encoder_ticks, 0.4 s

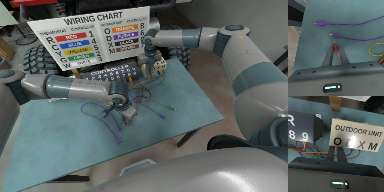R joints 82 37 -97 85 -97 76 -131, 682 -246 46, 4 0 -100, 0 -100 0, 11. L joints 78 13 -105 118 -109 81 52, 412 -21 14, 0 0 -100, 83 55 0, 25. Torso joints 720. Base. Camera 124 -25 635, 55 -18 -82, -32 -95 0
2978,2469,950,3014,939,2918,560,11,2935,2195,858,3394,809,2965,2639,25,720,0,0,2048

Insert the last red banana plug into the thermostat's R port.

2980,2471,951,3017,934,2915,562,0,2935,2194,858,3395,809,2966,2641,0,720,0,0,2048
